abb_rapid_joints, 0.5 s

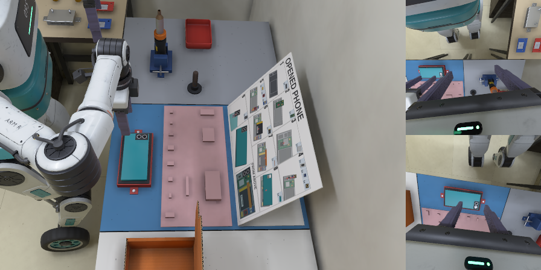R joints 107 47 -104 128 -83 81 -93, 343 -165 149, 1 0 -100, 14 99 1, 66. L joints 110 31 -77 124 -63 99 -84, 292 90 285, 0 0 -100, 0 100 0, 128. Torso joints 365. Base. Camera 398 -758 981, 15 52 -84, 98 -17 7
T_ROB_R: MoveAbsJ [106.8,47.0,-104.4,128.4,-82.6,81.1,-92.7], vmax, fine, tool0;
T_ROB_R: g_MoveTo 66.0;
T_ROB_L: MoveAbsJ [110.0,31.2,-77.3,123.5,-62.6,98.8,-83.5], vmax, fine, tool0;
T_ROB_L: g_MoveTo 128.0;
Set_torso [365.1];
Set_base [0.0,0.0,0.0];

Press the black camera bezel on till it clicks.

T_ROB_R: MoveAbsJ [109.0,47.1,-103.0,130.3,-79.7,82.6,-90.9], vmax, fine, tool0;
T_ROB_R: g_MoveTo 128.0;
T_ROB_L: MoveAbsJ [110.0,31.3,-77.3,123.6,-62.7,98.8,-83.5], vmax, fine, tool0;
Set_base [-0.2,0.0,0.0];
